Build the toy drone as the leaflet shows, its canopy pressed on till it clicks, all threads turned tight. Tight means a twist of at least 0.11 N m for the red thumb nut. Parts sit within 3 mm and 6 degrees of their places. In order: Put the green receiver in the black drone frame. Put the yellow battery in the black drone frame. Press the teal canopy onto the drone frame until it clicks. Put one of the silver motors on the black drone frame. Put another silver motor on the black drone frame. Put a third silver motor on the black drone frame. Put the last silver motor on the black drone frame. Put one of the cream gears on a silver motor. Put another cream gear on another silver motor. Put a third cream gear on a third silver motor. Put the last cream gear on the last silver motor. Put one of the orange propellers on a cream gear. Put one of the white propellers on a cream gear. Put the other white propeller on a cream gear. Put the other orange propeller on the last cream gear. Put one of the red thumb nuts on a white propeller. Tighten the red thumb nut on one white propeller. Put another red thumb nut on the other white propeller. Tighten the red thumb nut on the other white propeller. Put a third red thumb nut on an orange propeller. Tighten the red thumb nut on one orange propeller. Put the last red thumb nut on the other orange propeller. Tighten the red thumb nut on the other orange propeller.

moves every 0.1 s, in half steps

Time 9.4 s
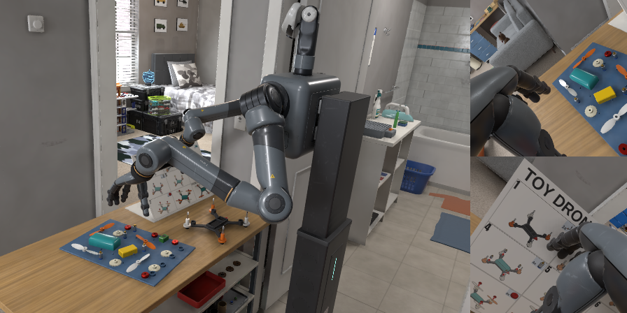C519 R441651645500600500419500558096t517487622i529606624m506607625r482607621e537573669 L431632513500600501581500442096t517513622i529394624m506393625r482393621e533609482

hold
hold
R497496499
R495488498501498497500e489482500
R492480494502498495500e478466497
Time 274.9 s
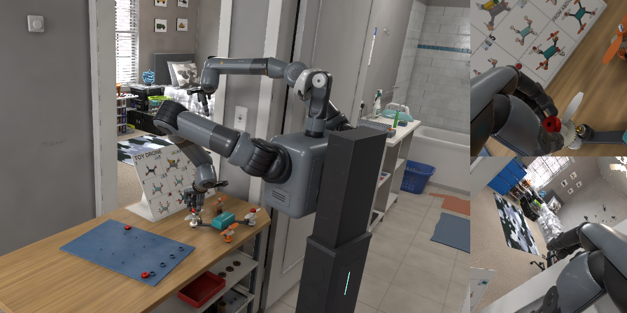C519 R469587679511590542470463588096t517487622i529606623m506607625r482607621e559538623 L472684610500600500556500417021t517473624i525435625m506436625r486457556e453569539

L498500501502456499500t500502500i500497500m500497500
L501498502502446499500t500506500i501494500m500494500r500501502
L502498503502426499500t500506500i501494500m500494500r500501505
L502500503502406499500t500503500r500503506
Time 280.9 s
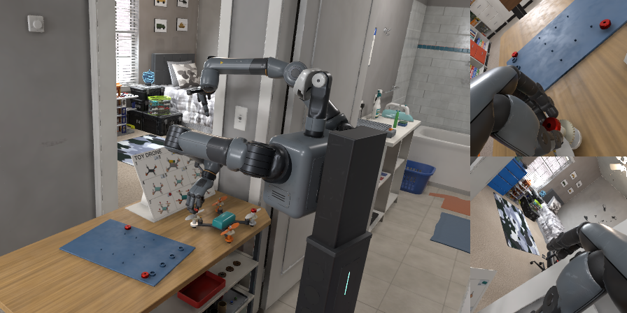C519 R469587679511590542470463588096t517487622i529606623m506607625r482607621e559538623 L472683610500600500557500582016t517470623i525438624m506436624r486457556e458594563

L499498498499608503500t501483495
L499498498498606504500
L500498500497608502500
L500498500497608502500
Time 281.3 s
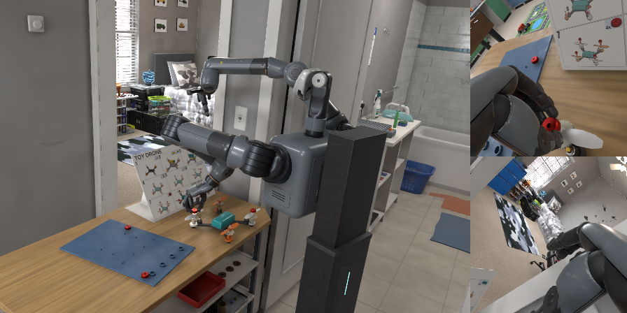C519 R469587679511590542470463588096t517487622i529606623m506607625r482607621e559538623 L472684610500600500599500513016t517470623i525438624m506437624r486457556e456584558

L499498498499606503500
L501498497498606501500e487452438
L501498497498608501500
L499498498498604501500
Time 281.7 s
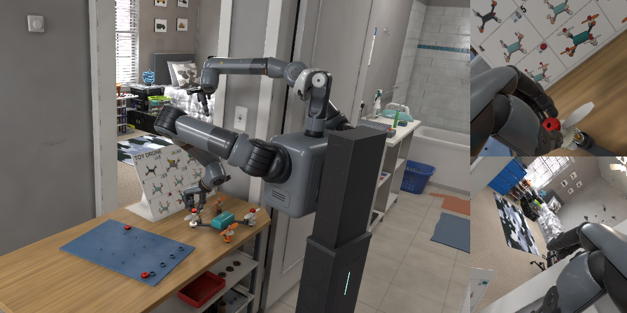C519 R469587679511590542470463588096t517487622i529606623m506607625r482607621e559538623 L472684610500600500577500436016t517470623i525438624m506436624r486457556e453574545

L499498498499584503500
L499498498501560502500
L500498500500532500500
hold
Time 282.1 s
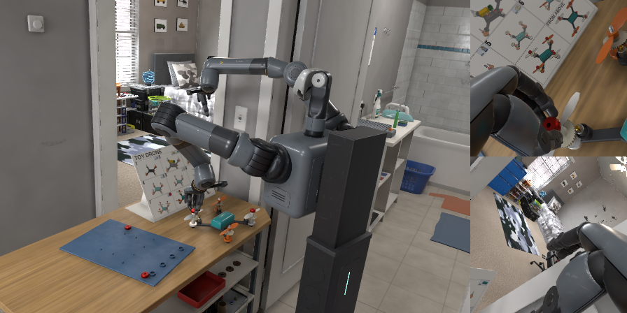C519 R469587679511590542470463588096t517487622i529606623m506607625r482607621e559538623 L472684610500600500547500412016t517470623i525438624m506436624r486457556e453570536

hold
hold
hold
hold
L500500500500496500500t500492498i500504499m500504499
